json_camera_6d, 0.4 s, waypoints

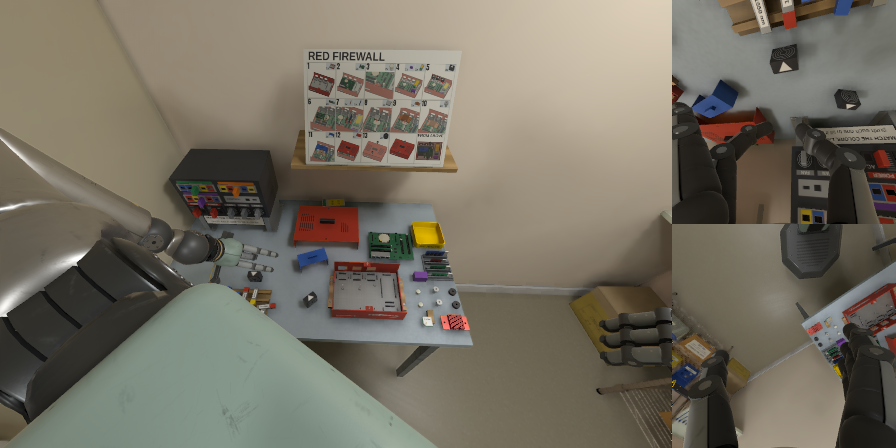R 410 176 279, 0 65 76, -83 -43 36, 126, tips 0 -75 145, 23 74 147, 0 74 147, -23 74 147. L -284 94 773, 18 18 97, -95 -24 22, 25, tips 0 23 145, 23 -100 131, 0 -21 146, -23 -101 131. Base. Camera 1656, 0 -64 -76
{"right": {"position": [0.410, 0.176, 0.279], "rotation": [-0.558, 0.631, -0.539, -0.830, -0.426, 0.360], "gripper": 0.126, "thumb": [0.000, -0.075, 0.145], "index": [0.023, 0.074, 0.147], "middle": [0.000, 0.074, 0.147], "ring": [-0.023, 0.074, 0.147]}, "left": {"position": [-0.284, 0.094, 0.773], "rotation": [-0.269, 0.955, -0.125, -0.946, -0.238, 0.222], "gripper": 0.025, "thumb": [0.000, 0.023, 0.145], "index": [0.023, -0.100, 0.131], "middle": [0.000, -0.021, 0.146], "ring": [-0.023, -0.101, 0.131]}, "base": [0.000, 0.000, 0.000]}

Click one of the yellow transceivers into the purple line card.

{"right": {"position": [0.410, 0.176, 0.279], "rotation": [-0.558, 0.632, -0.538, -0.830, -0.427, 0.360], "gripper": 0.126, "thumb": [0.000, -0.075, 0.145], "index": [0.023, 0.074, 0.147], "middle": [0.000, 0.074, 0.147], "ring": [-0.023, 0.074, 0.147]}, "left": {"position": [-0.344, 0.212, 0.712], "rotation": [-0.042, 0.985, -0.166, -0.998, -0.033, 0.054], "gripper": 0.025, "thumb": [0.000, 0.023, 0.145], "index": [0.023, -0.103, 0.128], "middle": [0.000, -0.021, 0.146], "ring": [-0.023, -0.103, 0.129]}, "base": [0.000, 0.000, 0.000]}
